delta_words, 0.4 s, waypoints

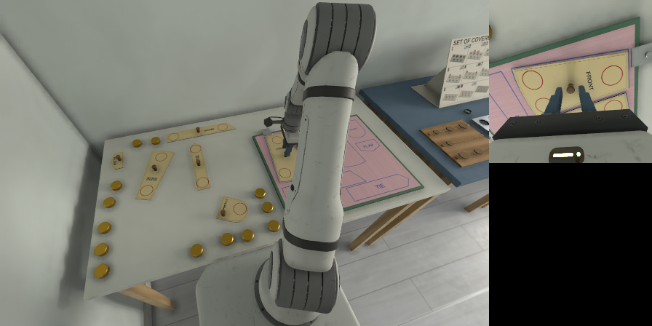R 168 664 595, 0 100 0, -10 0 99, 31. Base. Camera 718, 0 78 62, 100 0 0

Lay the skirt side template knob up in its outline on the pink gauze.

R left 156 up 13 near 19 cw 1 open 9 B500500500
